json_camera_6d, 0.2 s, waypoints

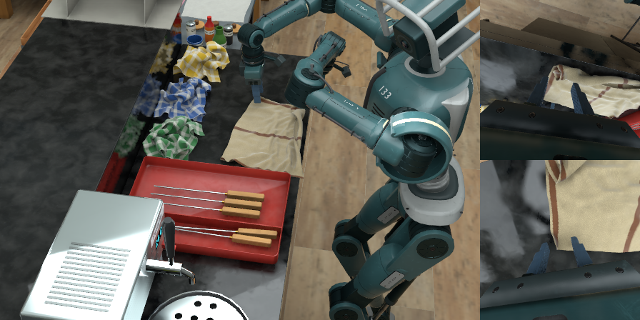R 57 -204 2203, 12 75 65, -15 66 -74, 44. L 187 -189 2155, -36 66 66, -15 66 -74, 45. Base. Camera 1359, 1 -74 -67
{"right": {"position": [0.057, -0.204, 2.203], "rotation": [0.981, 0.006, -0.192, -0.148, 0.660, -0.737], "gripper": 0.044}, "left": {"position": [0.187, -0.189, 2.155], "rotation": [0.920, 0.367, 0.136, -0.153, 0.657, -0.738], "gripper": 0.045}, "base": [0.000, 0.000, 0.000]}

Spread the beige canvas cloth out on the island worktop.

{"right": {"position": [0.057, -0.200, 2.206], "rotation": [0.982, 0.006, -0.191, -0.147, 0.660, -0.737], "gripper": 0.044}, "left": {"position": [0.182, -0.184, 2.164], "rotation": [0.920, 0.367, 0.137, -0.153, 0.659, -0.737], "gripper": 0.045}, "base": [0.000, 0.000, 0.000]}
